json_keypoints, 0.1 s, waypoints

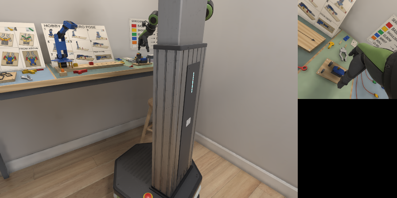R 321 -290 903, 3 -1 -100, 95 -31 3, 70, tips 15 -12 123, 15 103 124, 6 43 77, -10 40 66. Base. Camera -405 622 990, 55 -75 -37, -80 -60 0
{"arm": {"points": [317.3, -288.5, 1023.4, 278.3, -276.2, 901.9, 363.8, -304.0, 904.9], "thumb": [14.8, -11.8, 123.1], "index": [15.2, 103.5, 124.4], "middle": [5.7, 42.8, 76.8], "ring": [-9.9, 40.1, 65.9]}, "base": [0.0, 0.0, 0.000]}

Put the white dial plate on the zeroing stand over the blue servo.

{"arm": {"points": [317.9, -289.1, 1023.8, 278.5, -276.6, 902.4, 364.6, -304.5, 905.3], "thumb": [14.6, -11.5, 123.5], "index": [15.5, 105.4, 124.2], "middle": [5.9, 43.8, 74.1], "ring": [-9.9, 40.5, 65.2]}, "base": [9.2, 0.1, 0.019]}
